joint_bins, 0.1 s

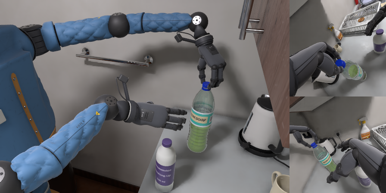R joints 74 1 -84 83 17 -49 133, 557 216 281, 16 84 -51, 98 -19 0, 96, tips 17 -13 121, 29 106 123, 6 107 124, -18 107 121. L joints 100 38 -95 38 119 -67 -45, 671 381 323, 0 0 -100, -77 64 0, 23, tips 17 -26 123, 25 -66 125, 6 -63 125, -14 -43 57. Torso joints 493. Camera 683 -384 717, -27 81 -53, 95 32 0

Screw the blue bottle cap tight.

128 128 128 128 128 128 128 255 128 128 128 128 128 128 128 128 128 128 128 128 128 128 128 128 128 128 128 19 128 128 128 128 128 128 128 128 128 128 128 128 128
